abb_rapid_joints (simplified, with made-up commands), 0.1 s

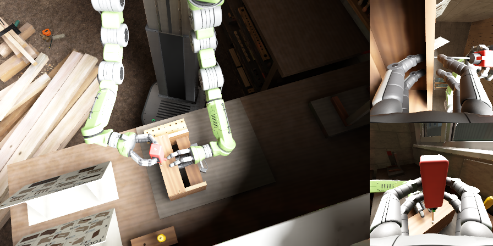R joints -9 21 38 47 109 -97 46, 613 131 1145, 5 99 -14, 100 -5 3, 35, tips 18 -22 144, 18 29 147, -18 29 147, -18 -22 144. L joints 27 -3 56 19 124 -103 104, 594 176 973, 53 -85 0, -1 0 100, 23, tips 19 19 147, 18 -20 147, -18 -19 146, -18 19 147. Torso joints 753. Base. Camera 888 334 2208, -37 -11 -92, -24 97 -2
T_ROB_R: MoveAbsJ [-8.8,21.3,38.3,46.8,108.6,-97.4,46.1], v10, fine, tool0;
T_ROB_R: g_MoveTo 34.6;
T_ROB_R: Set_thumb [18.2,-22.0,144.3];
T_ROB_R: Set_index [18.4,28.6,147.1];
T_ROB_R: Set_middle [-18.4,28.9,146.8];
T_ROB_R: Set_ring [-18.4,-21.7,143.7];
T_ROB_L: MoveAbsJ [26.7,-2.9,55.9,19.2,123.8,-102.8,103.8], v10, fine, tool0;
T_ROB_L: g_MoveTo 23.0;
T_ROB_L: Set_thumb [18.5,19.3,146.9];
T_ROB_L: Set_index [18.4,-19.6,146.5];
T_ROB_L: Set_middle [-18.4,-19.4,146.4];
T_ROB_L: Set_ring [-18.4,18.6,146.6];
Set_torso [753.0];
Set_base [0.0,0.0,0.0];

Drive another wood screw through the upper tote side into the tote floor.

T_ROB_R: MoveAbsJ [-8.9,21.6,36.9,45.6,107.6,-97.0,45.2], v200, fine, tool0;
T_ROB_R: g_MoveTo 19.6;
T_ROB_R: Set_thumb [18.0,14.3,125.2];
T_ROB_R: Set_index [18.4,-27.2,111.1];
T_ROB_R: Set_middle [-18.4,-26.0,111.9];
T_ROB_R: Set_ring [-18.4,25.5,114.5];
T_ROB_L: MoveAbsJ [26.6,-1.9,55.2,18.8,123.8,-102.6,103.7], v40, fine, tool0;
T_ROB_L: g_MoveTo 22.7;
T_ROB_L: Set_thumb [18.5,19.5,146.9];
T_ROB_L: Set_index [18.4,-19.8,146.8];
T_ROB_L: Set_middle [-18.4,-19.7,146.7];
T_ROB_L: Set_ring [-18.4,18.7,146.6];
Set_torso [751.9];
Set_base [0.0,-0.1,0.0];
